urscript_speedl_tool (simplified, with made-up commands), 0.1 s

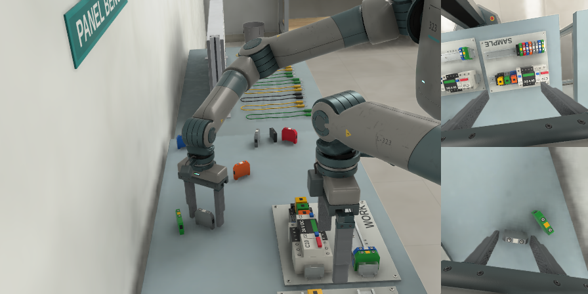R -88 808 1109, 0 100 0, -85 0 53, 77. L 163 587 693, 0 100 0, 0 0 -100, 128. Base. Camera 834, -3 47 88, 100 6 0

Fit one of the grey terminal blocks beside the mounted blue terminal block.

right: speedl(in_tool([0.001, 0.007, 0.000, 0.00, 0.00, 0.00]), a=5)
right: rq_move(182)
left: speedl(in_tool([0.000, 0.000, 0.000, 0.00, 0.00, 0.00]), a=5)
left: rq_move(0)
set_base([0.000, 0.000, 0.00])
